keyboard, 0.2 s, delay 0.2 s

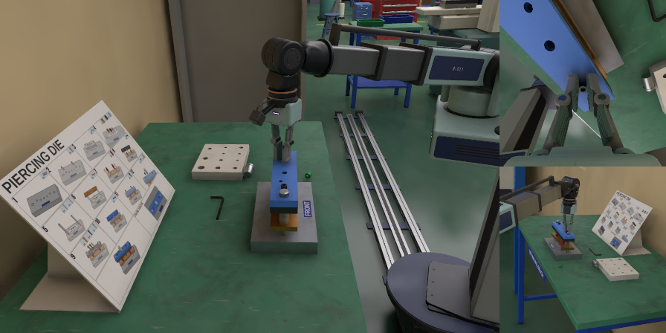R 60 409 839, -1 100 -1, -81 0 59, 11. Base. Camera 556, -2 46 89, 100 4 0

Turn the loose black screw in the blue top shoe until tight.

> z15
